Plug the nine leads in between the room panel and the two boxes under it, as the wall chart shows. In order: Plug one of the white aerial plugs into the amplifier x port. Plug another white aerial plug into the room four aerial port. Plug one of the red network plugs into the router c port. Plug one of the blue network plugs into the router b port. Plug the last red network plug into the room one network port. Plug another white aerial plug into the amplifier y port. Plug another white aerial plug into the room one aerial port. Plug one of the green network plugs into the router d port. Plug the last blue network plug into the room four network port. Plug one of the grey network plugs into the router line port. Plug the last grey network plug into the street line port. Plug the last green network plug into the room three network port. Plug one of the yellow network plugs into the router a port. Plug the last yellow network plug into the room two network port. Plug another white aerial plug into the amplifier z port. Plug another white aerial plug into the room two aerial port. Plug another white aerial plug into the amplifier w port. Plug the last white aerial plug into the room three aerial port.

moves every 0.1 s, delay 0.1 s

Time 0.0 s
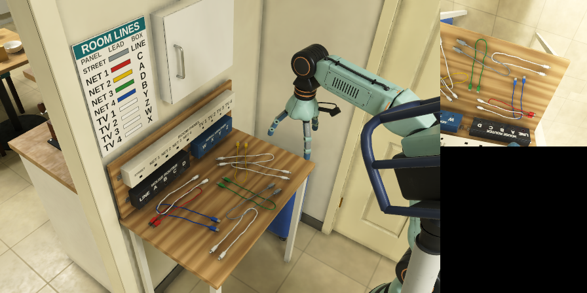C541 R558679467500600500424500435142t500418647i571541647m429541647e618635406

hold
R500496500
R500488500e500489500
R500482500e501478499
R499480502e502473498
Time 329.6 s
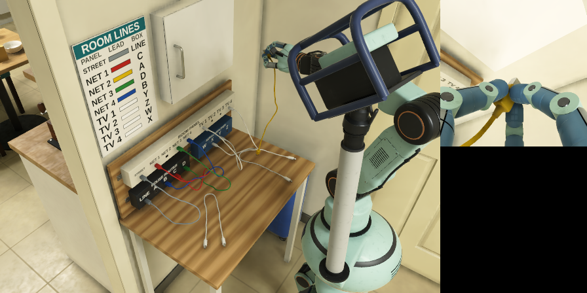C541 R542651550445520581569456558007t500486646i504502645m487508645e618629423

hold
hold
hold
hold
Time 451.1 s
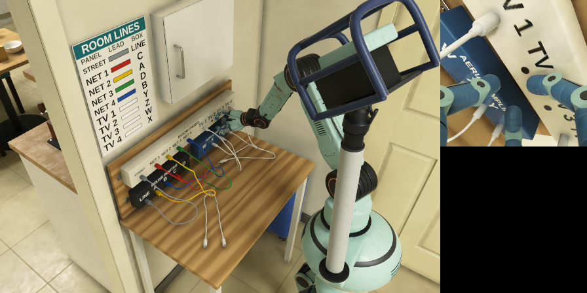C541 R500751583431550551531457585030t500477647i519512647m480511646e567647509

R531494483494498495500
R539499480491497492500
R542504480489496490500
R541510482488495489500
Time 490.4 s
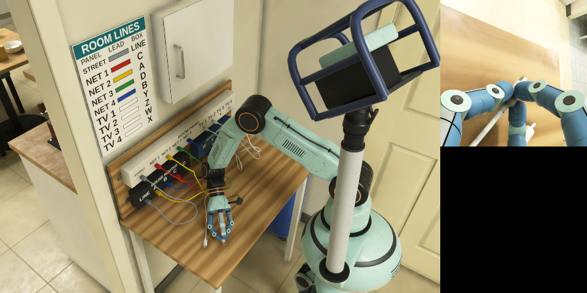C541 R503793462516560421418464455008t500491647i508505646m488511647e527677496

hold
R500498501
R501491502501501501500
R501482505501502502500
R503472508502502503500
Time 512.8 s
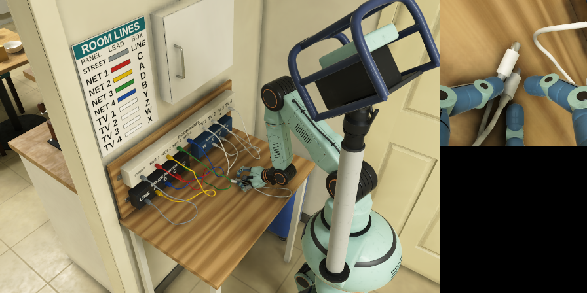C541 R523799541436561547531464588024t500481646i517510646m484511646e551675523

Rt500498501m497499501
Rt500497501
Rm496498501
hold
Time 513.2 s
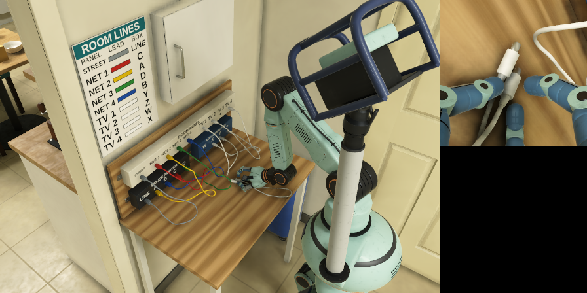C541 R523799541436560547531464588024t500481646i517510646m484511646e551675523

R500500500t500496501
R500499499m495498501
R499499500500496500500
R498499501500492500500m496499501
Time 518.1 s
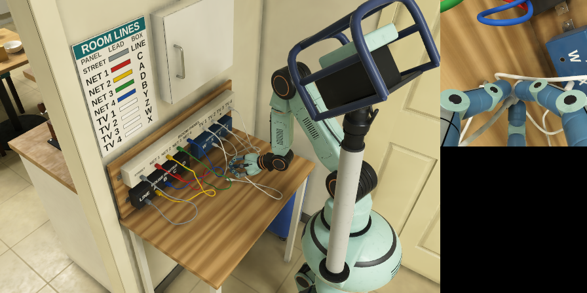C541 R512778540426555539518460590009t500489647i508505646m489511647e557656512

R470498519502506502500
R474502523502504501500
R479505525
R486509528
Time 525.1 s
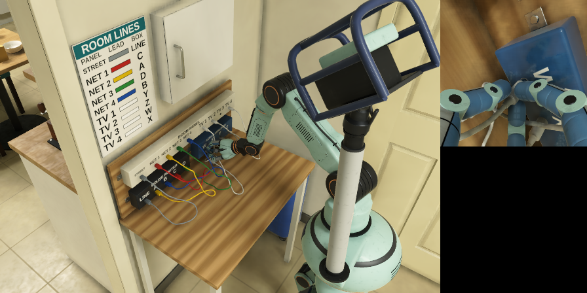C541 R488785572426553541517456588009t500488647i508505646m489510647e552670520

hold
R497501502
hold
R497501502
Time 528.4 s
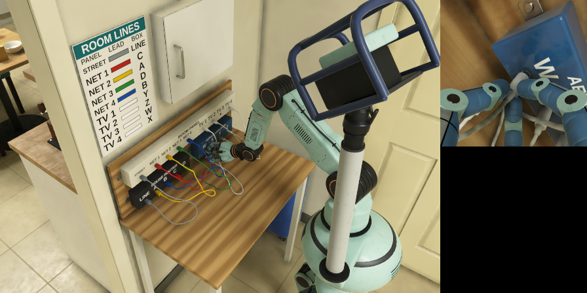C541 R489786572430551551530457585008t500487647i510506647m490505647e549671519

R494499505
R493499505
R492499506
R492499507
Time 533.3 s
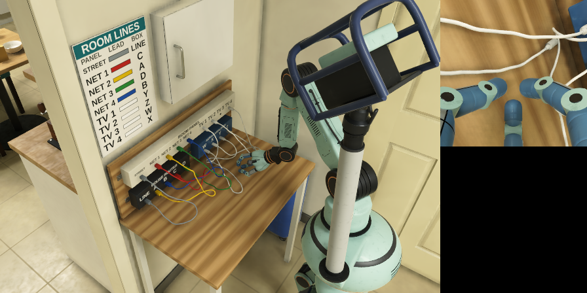C541 R523790552428564528505465594015t500484647i513508647m487507647e567663525

hold
hold
R491503502499496499500
R482507504499491499500
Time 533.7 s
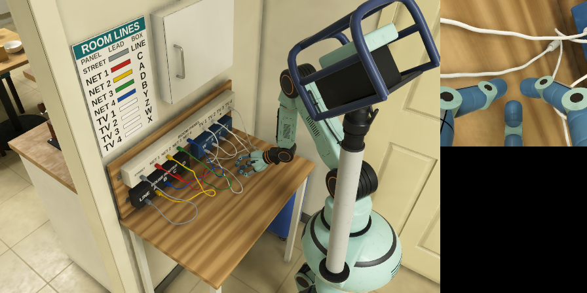C541 R522791553428564527504466594016t500484646i514508647m486508646e567664526

R478509506500490500500
R481509505500491500500
R488510503500494500500
R496510501
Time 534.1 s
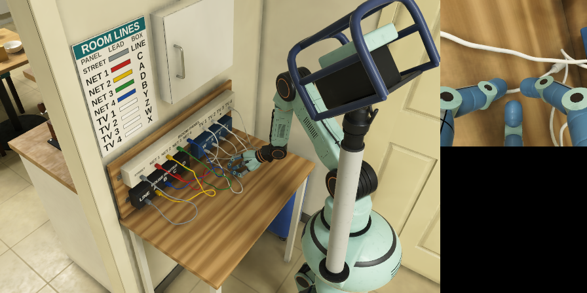C541 R513795554426565517491466594016t500484646i514508647m486508646e564668527

R500509500
R500506500
R500504500
R500503500
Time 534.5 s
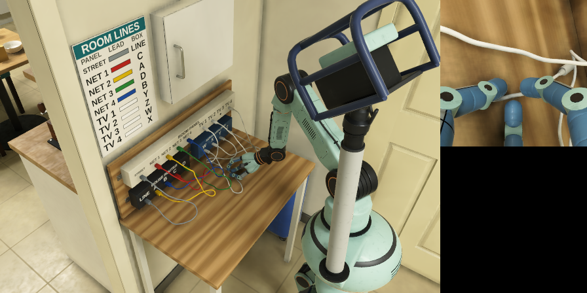C541 R513799554426565516490466594016t500484646i514508647m487508646e563672529

hold
hold
R500502500t500504501i495497500m503497501
R500503500
R500503500t500504501
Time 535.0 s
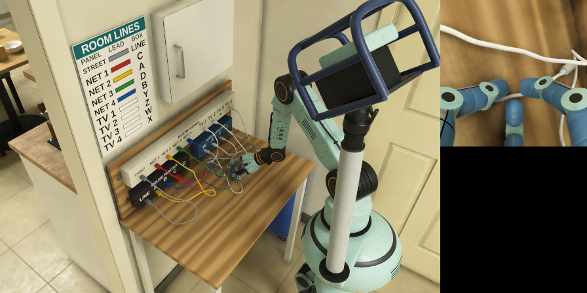C541 R513799554425565516490466594011t500487646i512507647m489508646e563673529

Rt500504500i495497499m504496500
Rt500504500i495497500m504496500
R501501499t500504500i495497500m504496500
R507500494t500504501i495497500m505496500
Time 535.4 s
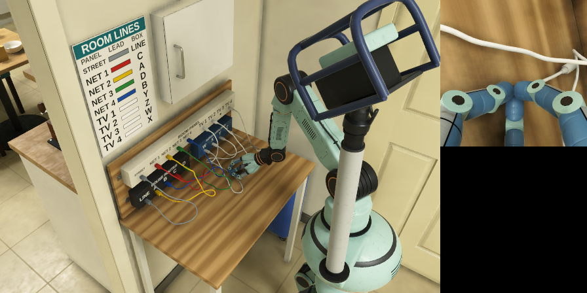C541 R513800554425565516490466594001t500492647i507504647m493505647e563673530

R515500489t500505500i494496499m506496499
R522500485t500506499i493496498m507495498
R525500482i493496496m506495496
R527500479t500510495i487492492m512492492
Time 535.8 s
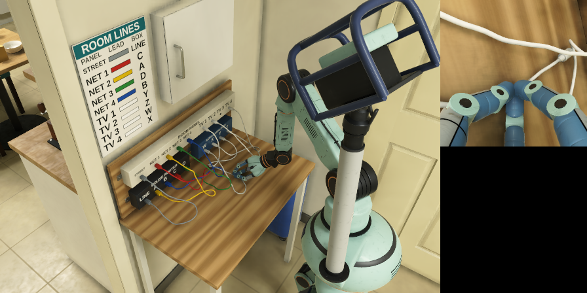C541 R521799548425565516491466594000t500494648i507504649m494505649e566672531

R529500479t500514492i481489488m517489488
R529501479t500512494i484491491m514491491
R527501481t500510495i486492492m513492493
R523500483i485491491m513491492
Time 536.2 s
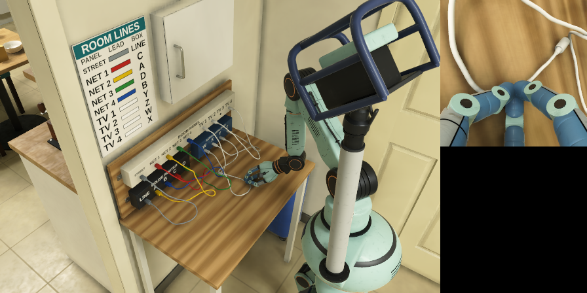C541 R534799539425565516491466593000t500495648i506504649m495504648e573672534

R518500486t500512494i484490490m515490491
R509501493t500512493i483490489m516490489
R503501498t500513493
Ri482490489
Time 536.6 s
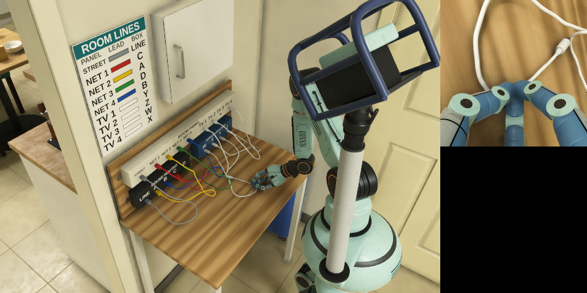C541 R538799535425565516491466594000t500495648i507504649m495504649e576673535

Rt500514492i481489487m517489488
R501500500i480489487m518488488
R504500499500498500500
R509500497500497500500
R515501496500495500500
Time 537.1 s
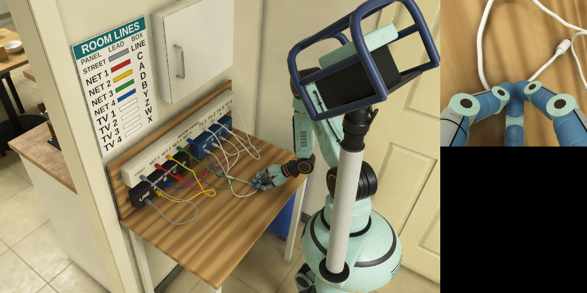C541 R540799535425565515489466593000t500495648i506504649m495504649e577672536

R520501495500494500500
R523500494499493500500
R524500494499492500500
R523501494500492499500
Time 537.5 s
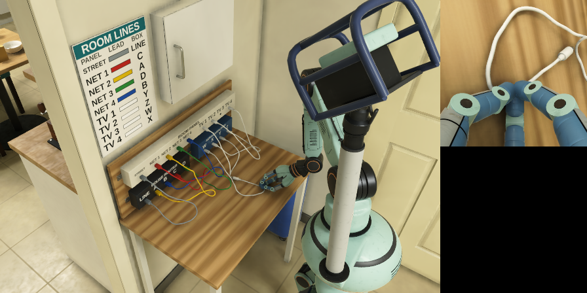C541 R548799532424564508481466592000t500495648i506504649m495504649e586673538

R521501495500493499500
R516500495500495500500
R512500497500496500500
R506501498
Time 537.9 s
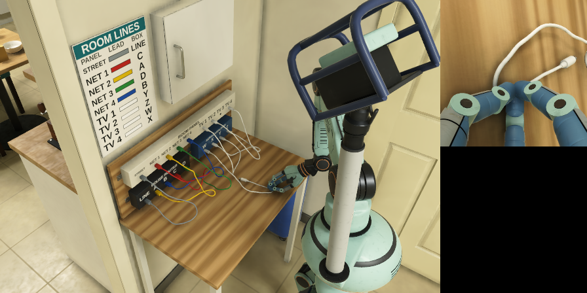C541 R556799530423564501472466590000t500495648i506504649m495504649e596672540

hold
hold
hold
Ri481489487
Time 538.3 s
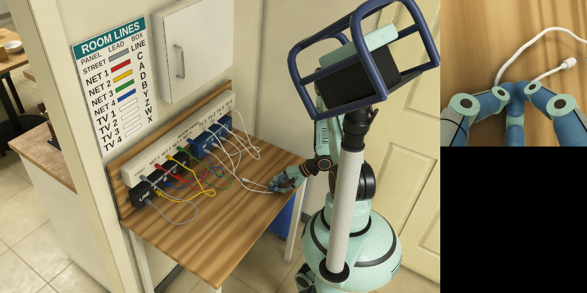C541 R557799530424565500471466589000t500495648i506504649m495505649e597672540

Rt500507495i488493491m510492491
Rt500494498i502501496m497500496
Rt500484500i511506498m488505498
Rt500484500i512507499m486506499
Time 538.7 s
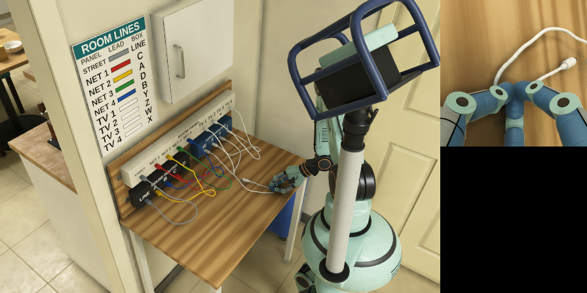C541 R557799530424565500471466589000t500493646i507504647m494505647e597672540

Rt500484500m488506500
Rt500486501m489505501
Rt500487502i502501500m490504502
Rt500488503m490503503
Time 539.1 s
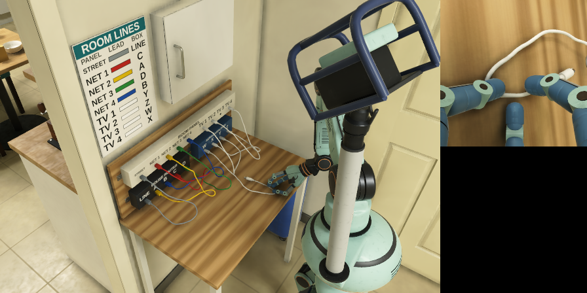C541 R557799530424565500471466589022t500482644i518511647m485510644e597672540

Rt500495502i495497498m498499501
Rt500503500i489493495m506495498
R500502500t500510497i481489490m514490493
R500501500t500513495i481489488m518488489
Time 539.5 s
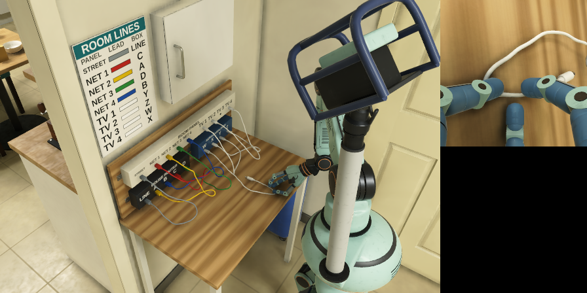C541 R557799530424565500471466589016t500482643i512507644m487509644e597672540

R500497501t500495504i509506504m492504504
R500493501
R500489500m489508506
R500486500
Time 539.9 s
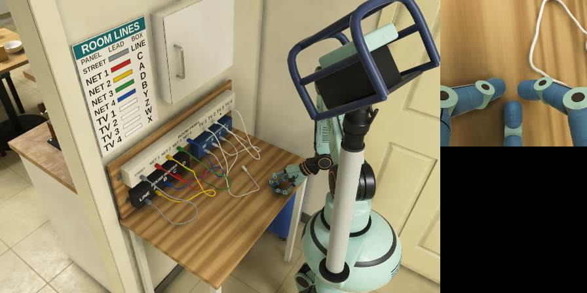C541 R557797530424565500471466589020t500481646i514508645m485509646e597671539

R500483500t500499500
R500481500
R500482500i501500500
R499486500
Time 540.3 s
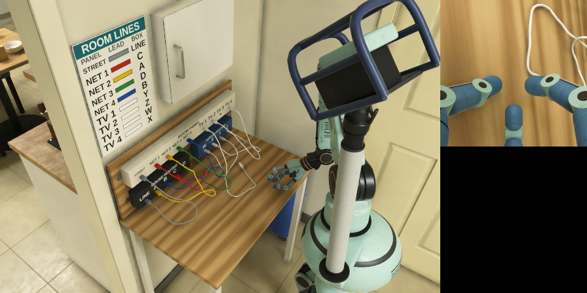C541 R557790530424565500471466589026t500479647i518511646m482511646e597663534

R499492500
hold
hold
R507493501t500505500i496498500m504497500
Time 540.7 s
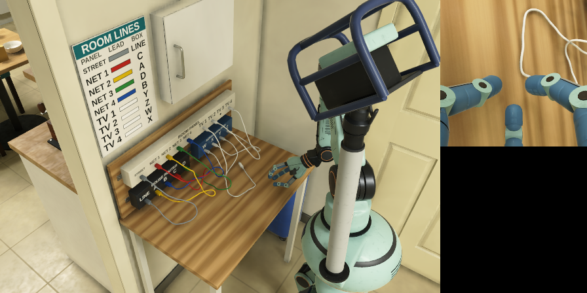C541 R557787530424565500471466589026t500479647i518511646m482511647e597659531

R511487503
R500486508t500505500i496498500m504497500
R485487514t500505500i496498500m505498500
R474493516499502498500t500504500i496498500m504498500
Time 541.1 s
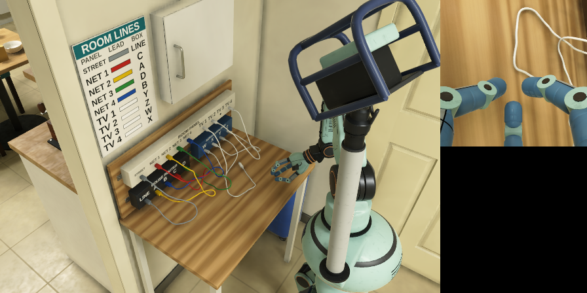C541 R558782532424565500471466589017t500484647i515509647m486508647e599655528

R470500515499505496500t500503499i496497498m504498498
R475502510500509492500t500510495i487493493m512493493
R484500506500512489500t500503499i496498498m504497498
R489499503499514488500t500507497i492496496m508495496
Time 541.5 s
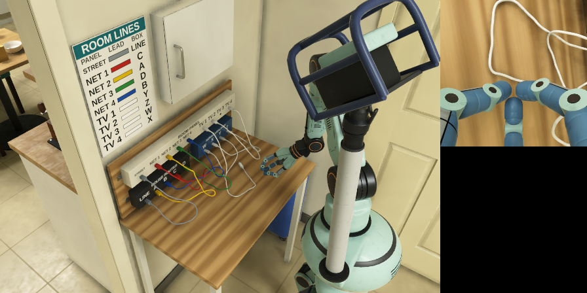C541 R547781538430572506477469592001t500491644i507504643m493504644e588651523

R490500503498514489500
R490500504497515489500t500496502i504502503m496502503
R490500503497515489500
R489500503496516490500t500496502
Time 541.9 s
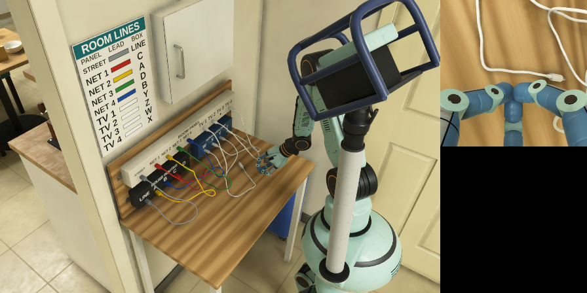C541 R543782540446583517493476597002t500490645i508504645m492504645e579645513

R490500503496516492500i502501501
R490500504497517493500m499501500
R490500504498518495500
R490501504499518497500
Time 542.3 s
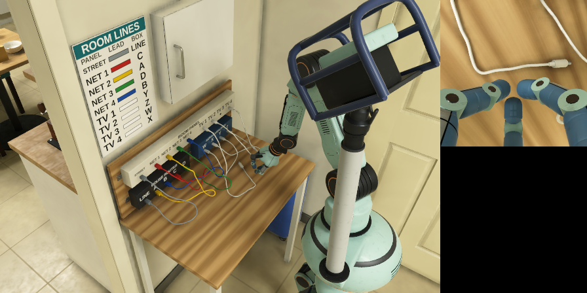C541 R539782542463589525518481596009t500488647i511506646m489506647e571642505

R490501504500518499500
R491502504501518502500
R492502505503518503500
R492503505506518504500
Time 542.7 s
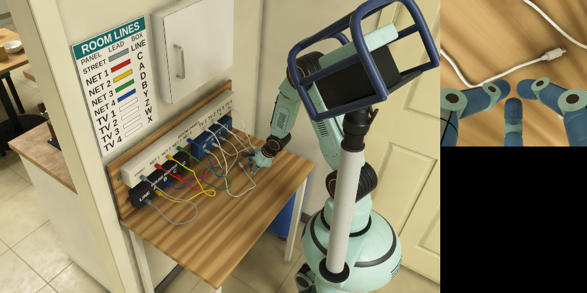C541 R535783544470589535544480588009t500487647i511506646m489506647e566643502

R493503505508517505500
R494504505509516505500
R494504505510515505500
R495505505511514505500
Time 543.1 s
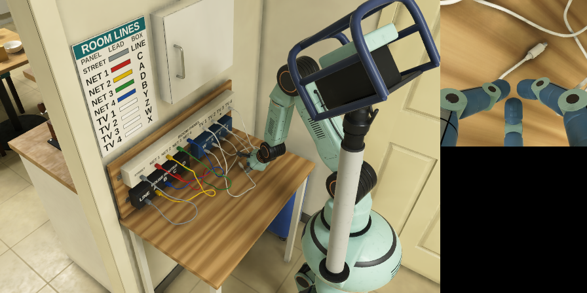C541 R532784547474582551563475574009t500487647i511506646m489506647e560646502

R495505506512514504500
R495506507513514504500
R495506507513513504500
R496506507511511503500
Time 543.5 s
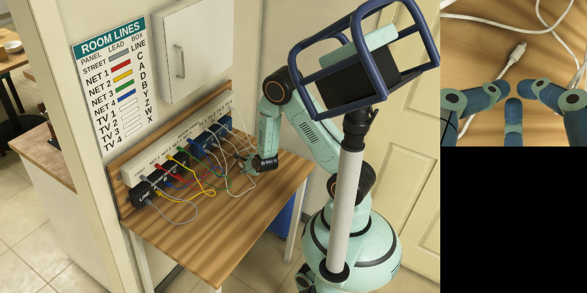C541 R530786550481570569578468553009t500487647i511506646m489506647e549654501

R497506506509508501500
R497506506506505501500
R498505506
R499503504501501500500
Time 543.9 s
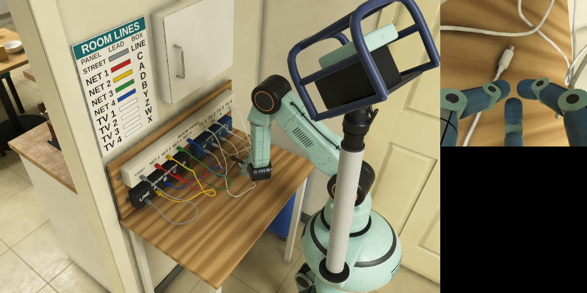C541 R529788553488561578584464541009t500487647i511506646m489506647e541662501

hold
hold
hold
R497503508500494500500t500492500i507504500m493504500
R495506515500489500500
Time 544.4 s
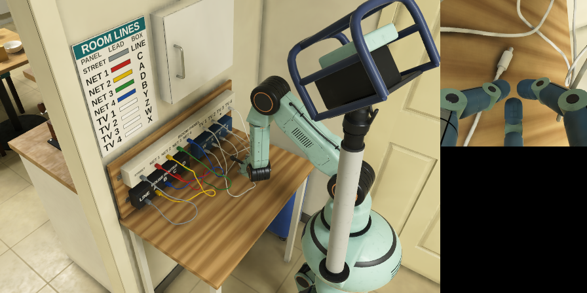C541 R529789554488561579584464540009t500487647i511506646m489506647e540663502

R496507517500487500500t500493500
R495506518500486500500
R495506517500487500500
R495508516500488501500
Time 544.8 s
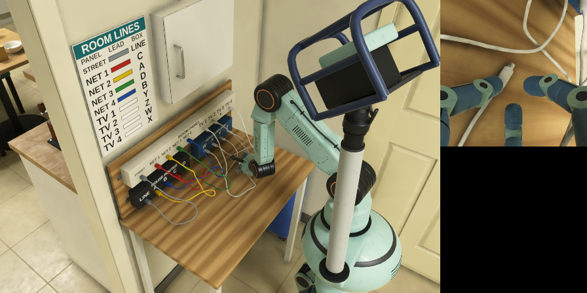C541 R526792562473561575574464557025t500479647i518510646m482510647e546667512

R496510513500492501500
R498513508
R499511503500499500500
R499509501
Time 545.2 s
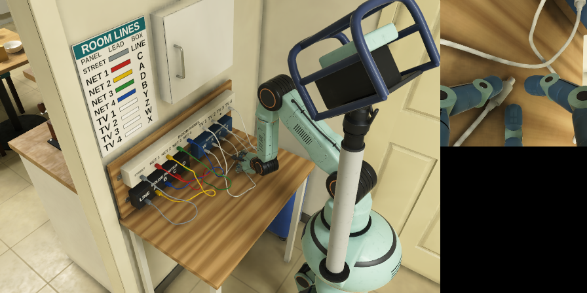C541 R524797566466561572569464563025t500479647i518510647m482510647e547672517

R500507501
R500506500
hold
Rm498500501
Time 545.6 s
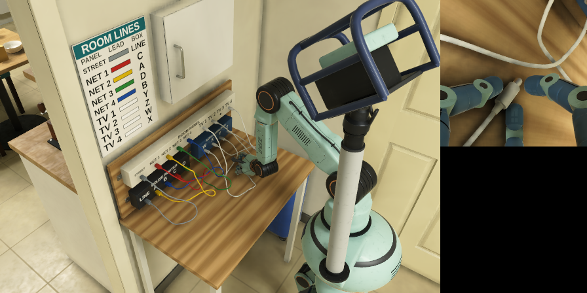C541 R524799566465560572568464564024t500480646i518510647m484511646e546674518

Rt500498501m497499501
Rt500497501m496499501
Rt500508501i491495500m508493501
Rt500519495m514490493
Rm513490493
Rt500511496m508492494
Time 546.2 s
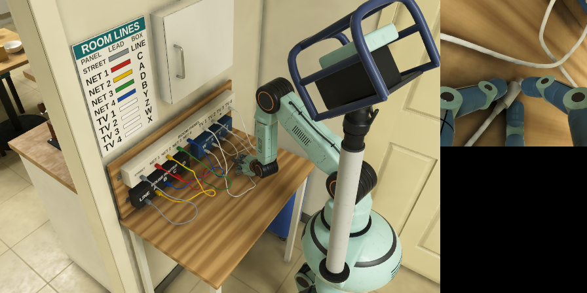C541 R524799566465561572568464564013t500487647i513507647m489509647e546674518

Rt500507498m506488495
R500500500i498499500
Ri497498499
Ri498499500
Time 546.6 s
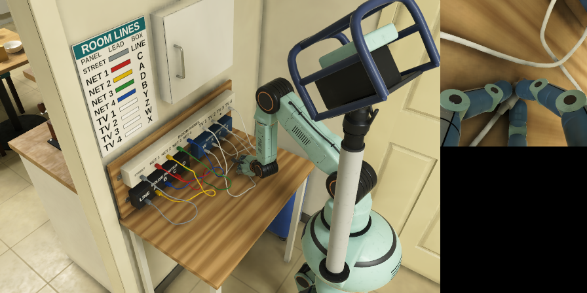C541 R524799566465561572568464564009t500489647i509505647m489511646e546674518

Ri499500500
hold
hold
R500502500
R500503500
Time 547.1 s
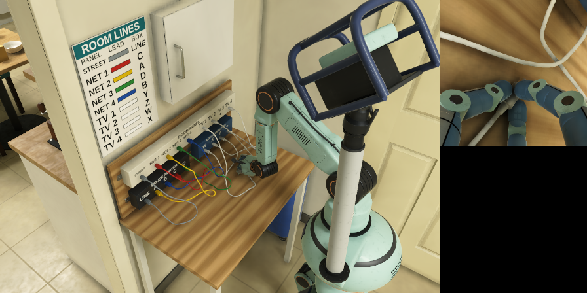C541 R524799566465561572568464564008t500490647i508505647m489511646e546674518

hold
R500502500
R500499501i500499499
R500496500
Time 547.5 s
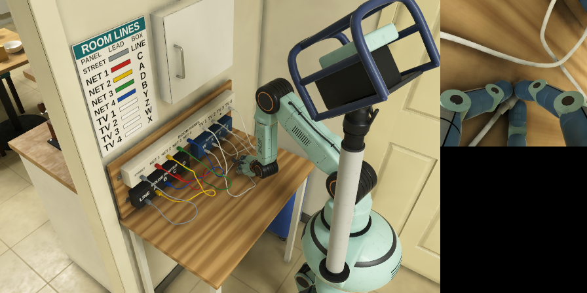C541 R524799566465560572568464564008t500490647i508505647m489511646e546674518

R500493500
R500490500
R500489500
R500489500
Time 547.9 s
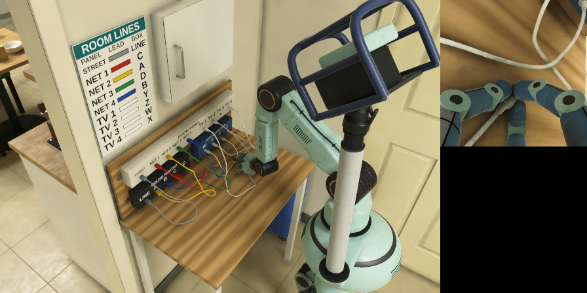C541 R524796566465561572568464564008t500489647i508504646m489511646e547672517

R500493500
hold
hold
hold
R500495493500498499500
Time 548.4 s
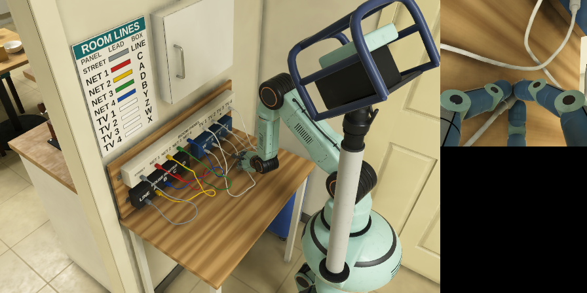C541 R524794566465561572568464564008t500489647i508504646m489511646e548668516

R500489486499497499500
R500482481499495499500
R499475479499493499500
R497468482499492499500
